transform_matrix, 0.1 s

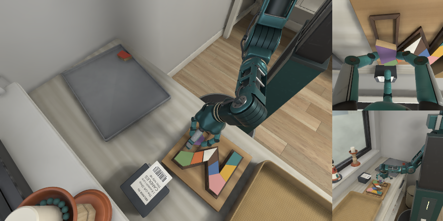R 68 486 83, 10 41 -91, -76 62 20, 50, tips 0 -31 152, 26 15 153, -33 19 153. Base. Camera 48 712 677, 26 -40 -88, -84 -55 0
matrix: -0.646 -0.756 0.101 0.068 -0.666 0.624 0.408 0.486 -0.372 0.197 -0.907 0.083; gripper: 0.050; thumb: 0.000 -0.031 0.152; index: 0.026 0.015 0.153; middle: -0.033 0.019 0.153
base: 0.000 0.000 0.000

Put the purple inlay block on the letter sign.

matrix: -0.646 -0.757 0.102 0.068 -0.668 0.625 0.404 0.485 -0.369 0.193 -0.909 0.078; gripper: 0.035; thumb: 0.000 -0.027 0.151; index: 0.022 0.012 0.151
